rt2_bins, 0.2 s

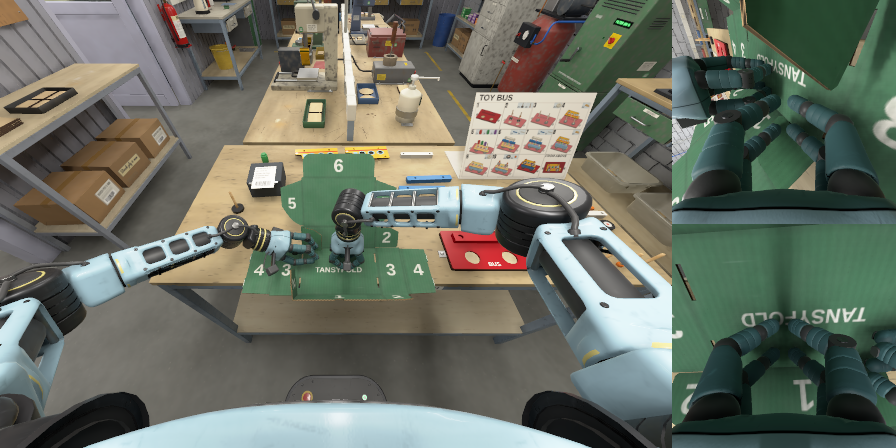R 448 -30 868, 0 0 -100, 4 100 0, 8, tips 19 -12 131, 19 12 131, -19 12 131, -19 -12 131. L 461 69 886, 7 -83 -56, -5 56 -83, 6, tips 19 11 131, 19 -11 131, -19 -11 131, -19 11 131. Base. Head 0 52. Camera 126 1 1444, 62 0 -78, 0 -100 0

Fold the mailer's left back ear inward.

0 128 128 128 128 128 128 233 128 128 128 128 128 128 128 128 128 128 128 128 131 126 127 128 128 128 242 128 128 128 128 128 128 128 128 128 128 128 128 128 128 128 128 128
